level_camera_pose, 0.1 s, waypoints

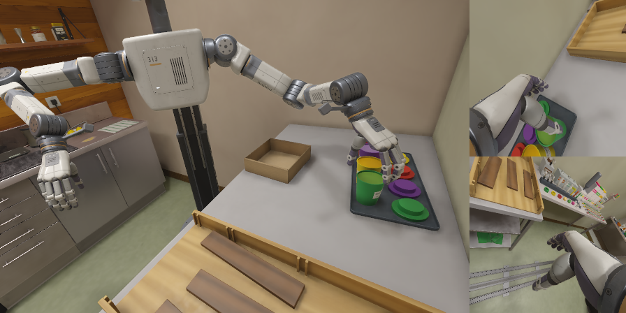R -534 348 514, 0 100 -1, 38 -1 -92, 91, tips 15 -6 125, 21 100 126, 4 99 126, -13 100 122, -28 99 105. L 317 345 480, -1 100 0, -45 -1 89, 91, tips 15 6 124, 21 -99 125, 4 -99 125, -13 -100 122, -27 -96 106. Base. Camera 512, -6 48 88, 99 13 0
R366587378500600499538499408091t500500500i500500500m500500500r500500500l500500500 L579586370499600500455499589091t500500500i500500500m500500500r500500500l500500500 B500500500

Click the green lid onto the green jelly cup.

R367587379500600500539499408090i500499499 L600586369500600500440500580090l499497498
